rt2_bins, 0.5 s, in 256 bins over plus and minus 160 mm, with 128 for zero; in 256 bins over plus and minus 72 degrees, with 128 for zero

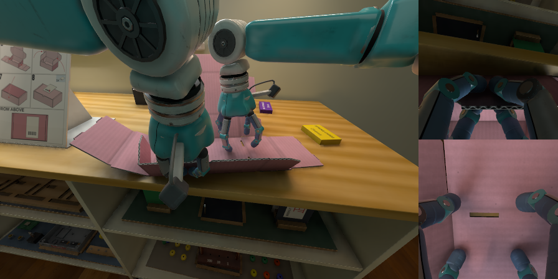R 510 -76 21, 1 -16 -99, -76 64 -12, 70, tips 0 -41 123, 41 0 123, 0 42 123, -42 0 123. L 376 38 45, 34 2 -94, -71 66 -24, 7, tips 0 10 124, 11 0 124, 0 -10 124, -10 0 124. Base. Head 0 31. Camera 167 0 224, 86 0 -51, 0 -100 0

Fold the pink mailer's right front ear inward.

0 128 128 128 128 128 128 70 128 128 128 128 128 128 128 128 128 128 128 128 143 129 133 126 153 129 255 128 104 109 98 128 97 128 158 95 158 128 95 128 128 128 128 128
